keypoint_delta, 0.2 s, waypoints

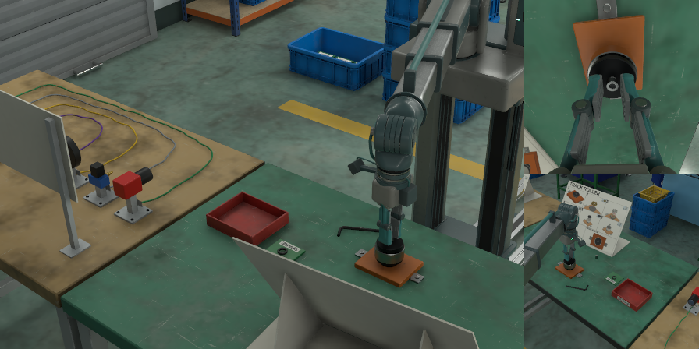R 214 992 1346, 0 100 0, 69 0 72, 19. Base. Camera 1077, -2 53 85, 100 4 0

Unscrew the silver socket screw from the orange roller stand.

R500500500489500522512500478 B500500500
